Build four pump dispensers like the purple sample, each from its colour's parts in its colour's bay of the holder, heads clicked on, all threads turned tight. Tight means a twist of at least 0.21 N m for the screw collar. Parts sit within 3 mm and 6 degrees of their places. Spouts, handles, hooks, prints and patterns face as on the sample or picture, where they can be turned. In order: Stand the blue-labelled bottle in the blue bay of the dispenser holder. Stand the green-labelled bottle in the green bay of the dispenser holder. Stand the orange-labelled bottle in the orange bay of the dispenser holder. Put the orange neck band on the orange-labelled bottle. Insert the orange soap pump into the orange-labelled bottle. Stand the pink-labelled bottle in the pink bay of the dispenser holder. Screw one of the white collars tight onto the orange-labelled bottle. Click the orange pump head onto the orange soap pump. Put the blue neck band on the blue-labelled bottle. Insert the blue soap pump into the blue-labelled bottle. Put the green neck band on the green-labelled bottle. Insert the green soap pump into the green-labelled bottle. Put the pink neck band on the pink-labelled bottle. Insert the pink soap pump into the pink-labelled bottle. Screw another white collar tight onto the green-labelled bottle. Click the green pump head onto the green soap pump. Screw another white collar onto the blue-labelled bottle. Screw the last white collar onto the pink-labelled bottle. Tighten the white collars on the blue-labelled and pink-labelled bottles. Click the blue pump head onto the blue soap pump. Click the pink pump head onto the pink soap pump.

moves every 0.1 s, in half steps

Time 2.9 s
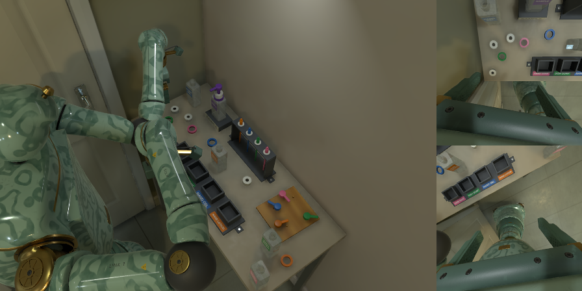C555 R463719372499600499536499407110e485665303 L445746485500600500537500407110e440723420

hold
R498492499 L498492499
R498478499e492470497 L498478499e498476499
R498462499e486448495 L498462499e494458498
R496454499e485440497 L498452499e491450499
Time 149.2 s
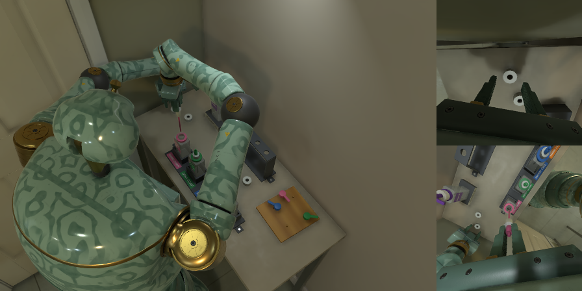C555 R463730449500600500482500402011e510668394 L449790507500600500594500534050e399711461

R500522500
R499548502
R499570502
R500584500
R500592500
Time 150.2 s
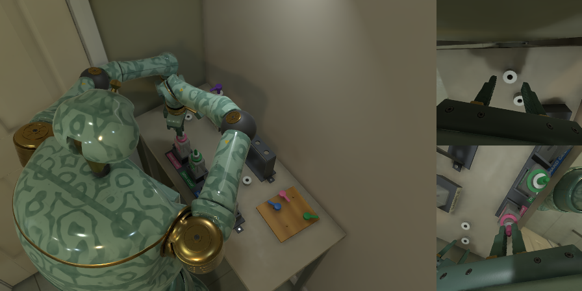C555 R463763449500600500482500402011e510688398 L449790507500600500594500534050e399711461

R500516500
R500508500
hold
R501500498
hold
hold
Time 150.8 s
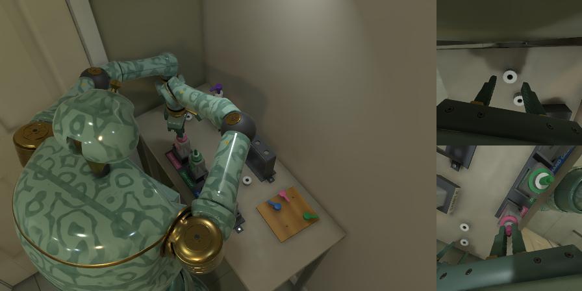C555 R463766450500600500482500402011e510690398 L449790507500600500594500534050e399711461

R498500499500500500517 L503524499
L503548499
L501550498
L500538500
L500522500
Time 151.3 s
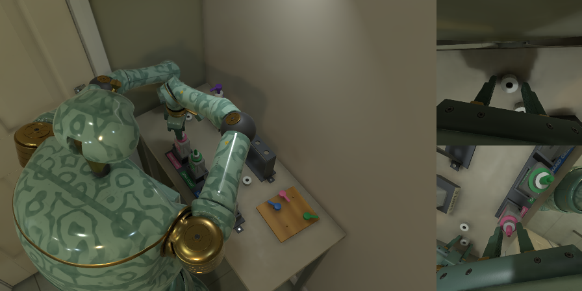C555 R463766450500600500482500402028e510690398 L450801507499600500594501534050e404717458

hold
hold
L498498499500500500469
hold
hold
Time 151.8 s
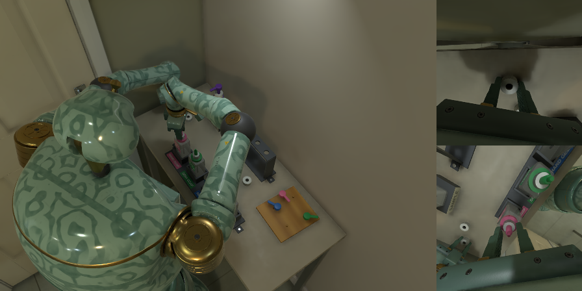C555 R463766450500600500482500402028e510690398 L450801507500600500594500534031e405718457

hold
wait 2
R501474498 L502476497
R506450495 L504450491500502500500
R527442482500498500500 L509430470500506500500
R550452467500496500515 L516424445500508500500e447444524
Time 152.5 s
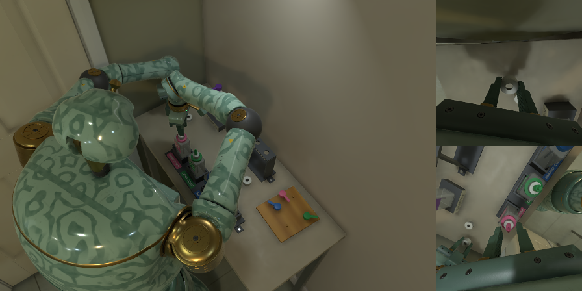C555 R465758448500600500483500402028e513684396 L451792504500600501595500532031e399712460

R576470453500496500500 L523424428500508500500
R592490445500496500500e589486452 L527428419497508501500
R596506442498496499500e590496443 L529432416497508501500
R594516441498496499500e583500440 L528434415497508501500
R593524443498494499500e578508437 L528436415497508501500
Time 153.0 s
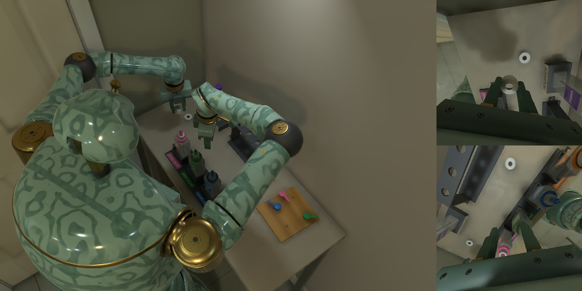C555 R491756433500600501487501401043e536680383 L458772482500600501597500524031e391699464

R590530443e568510437 L528436417499508502500
R590536443500496500500 L529434416499510502500
R592536445500496500500 L528436415499510502500
R589536445498496499500 L531446410497508501500
R591534446498496499500 L534456405498508499500
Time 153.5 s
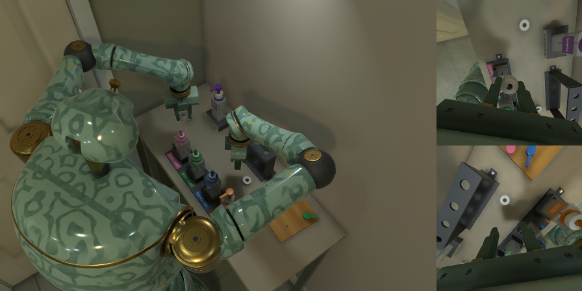C555 R515766418500600500491500400043e553683365 L467756459500600500599500517031e395687463

R592534445498496499500 L535472400500508500500
R590534443500496500500 L535486397500508500500
R589534445500496500500 L535496400499508502500
R588534447498496499500 L532498408497508501500
R591534446498496499500 L523498428498506499500
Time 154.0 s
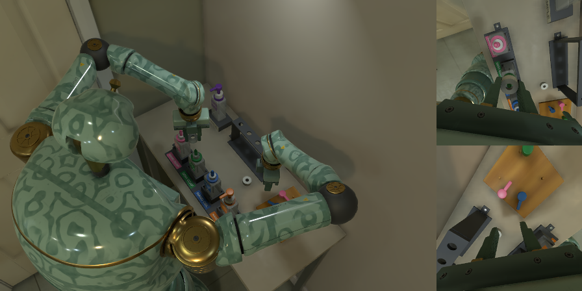C555 R540775404499600500495500400043e562687345 L476753434500600500600500509031e409682460

R591534446501496498500 L514498451
R589534445501494498500 L507500476500502500500
R589532445
R588532447498496499500
R580530451498496499500e504522456
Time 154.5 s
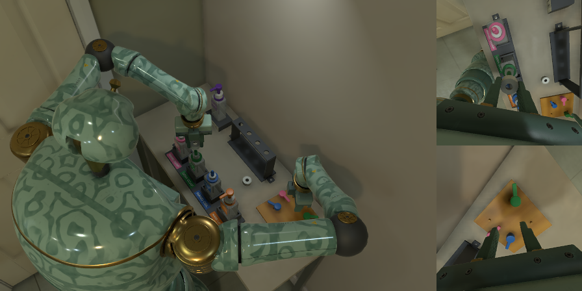C555 R563784390500600500500500400043e565691328 L477753429500600500600500508031e413681458

R563524461e502522465
R543516474501498498500 L498498499
R521506488
hold
hold
hold
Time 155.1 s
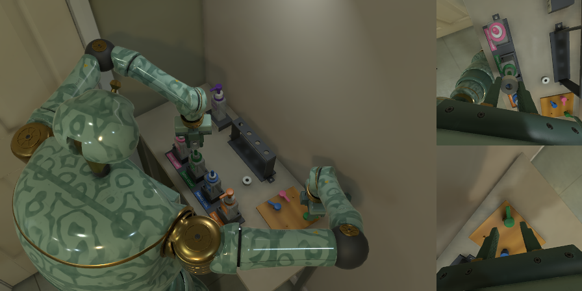C555 R571787385500600501501500400043e565695323 L477753429500600500600500508031e413681458

hold
hold
R497498501
hold
R499498502
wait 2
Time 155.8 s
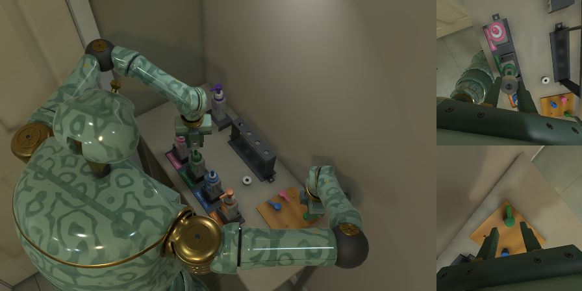C555 R571787385500600500501500400043e565695323 L477753429500600500600500508031e413681458

hold
L500518500
L500538500
L498544499
L498540499
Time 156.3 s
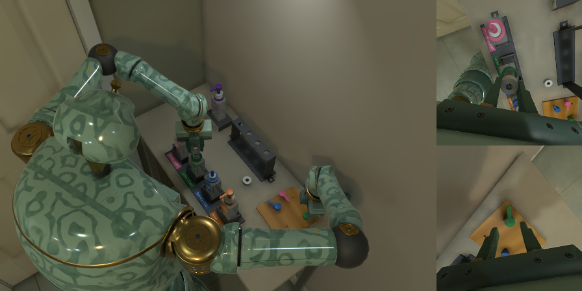C555 R571787385500600500501500400043e565695323 L477760429499600500600500508031e414685458

L501532498e502530501
L500526500
L500520500
L498514499
L498508499
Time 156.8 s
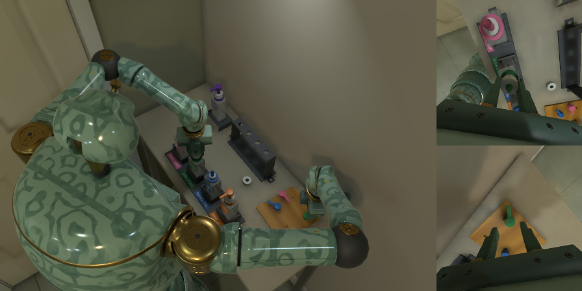C555 R571787385500600500501500400043e565694323 L477766429500600500600500508031e414691458

hold
hold
L500500500498544499500
L500500500498588499500
L498500499500606500500
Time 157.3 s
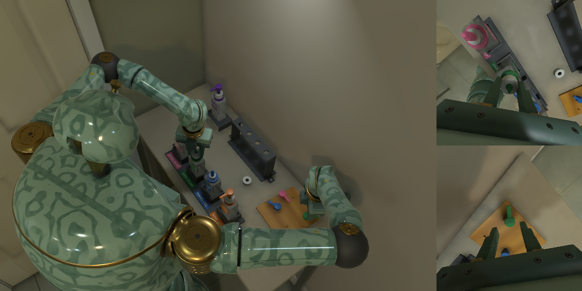C555 R571787385500600500501500400043e565694323 L477766430500600500595500468031e414694459

L499500497500606500500
L501500498500608500500
L500500500500608500500e493534500
L500500500498606499500
L500500500498608499500
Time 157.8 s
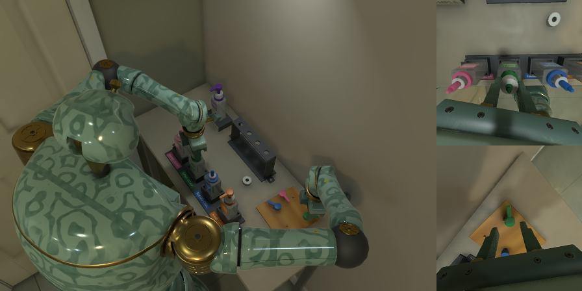C555 R571787385500600500501500400043e565694323 L477767430500600500526500403031e412701459

L501500498500608500500
L501500498500608500500
L499500497500608500500
L499500497498608499500e493534495
L499500497498608499500
